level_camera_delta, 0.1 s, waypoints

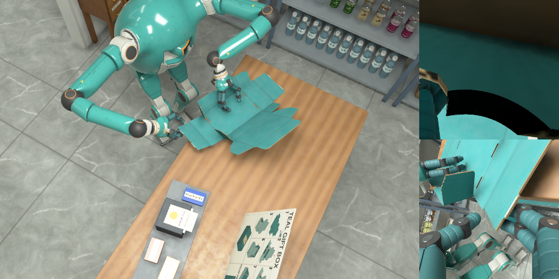R -65 1513 819, 70 59 40, -11 64 -76, 24, tips 0 -19 143, 12 23 146, -12 21 145. L 170 1550 957, 40 77 -50, 70 9 70, 60, tips 0 39 146, 12 -38 147, -12 -38 147. Base. Camera 1572, 4 89 45, 100 -4 0

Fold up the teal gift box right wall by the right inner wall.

R502480507463465475509t500494502i500504501m500504501 L501508500500500502499t500500500i500502501 B500500500
